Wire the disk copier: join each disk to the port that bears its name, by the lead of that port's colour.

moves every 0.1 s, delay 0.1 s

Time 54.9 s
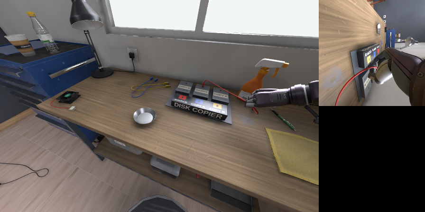C543 R585574326501580560400500501000t512535591i516542592m505538553r491536547l482535543e612550237 E511542

R492499471494494500500
R487498473494495500500
R483497476493495500500
R481496479493497500500
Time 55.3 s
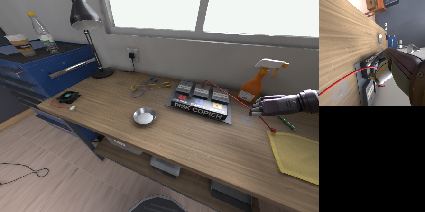C543 R581574315497584553400500494000t512535591i516542592m505538553r491536547l482535543e612551232 E511542

R478496482493498500500
R476496484493499499500e500495497
R475495485493500499500
R475495485494500500500
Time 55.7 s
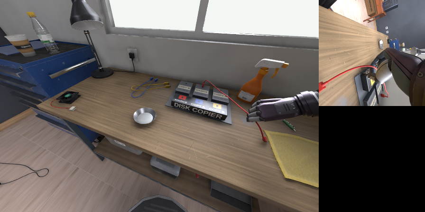C543 R572573308497589545400501492000t512535591i516542592m505538553r491536547l482535543e613550231 E511542

R475496486494500500500
R477496487494500500500
R481496489495500500500
R488497493497500500500
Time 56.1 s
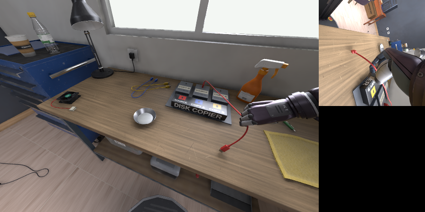C543 R564572302497592538400500493000t512535591i516542592m505538553r491536547l482535543e612549232 E511542

hold
hold
hold
hold
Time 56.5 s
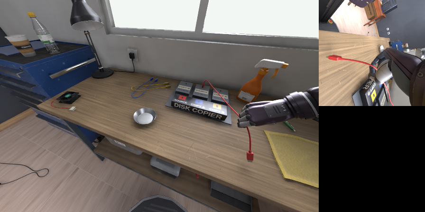C543 R563571302497593537400500492000t512535591i516542592m505538553r491536547l482535543e612548233 E511542

hold
hold
hold
hold
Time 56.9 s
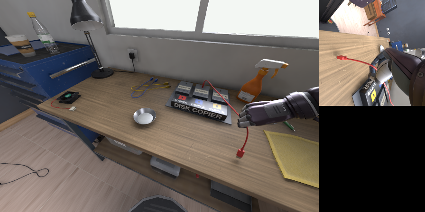C543 R563571302497593537400500492000t512535591i516542592m505538553r491536547l482535543e612548233 E511542

hold
hold
hold
hold
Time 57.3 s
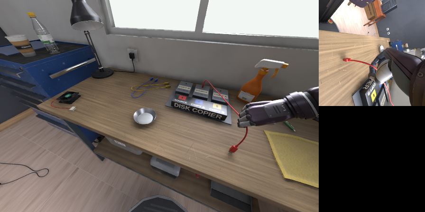C543 R563571302497593537400500492000t512535591i516542592m505538553r491536547l482535543e612548233 E511542

hold
hold
hold
hold
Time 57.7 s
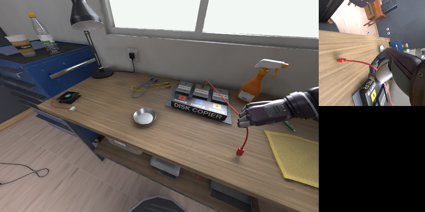C543 R563571302497593537400500492000t512535591i516542592m505538553r491536547l482535543e612548233 E511542

hold
hold
hold
hold
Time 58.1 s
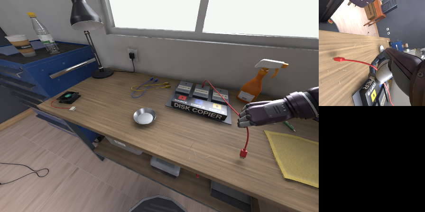C543 R563571302497593537400500492000t512535591i516542592m505538553r491536547l482535543e612548233 E511542

hold
hold
hold
hold
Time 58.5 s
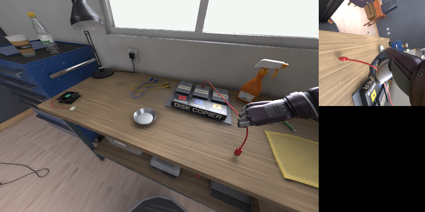C543 R563571302497593537400500492000t512535591i516542592m505538553r491536547l482535543e612548233 E511542

hold
hold
hold
hold
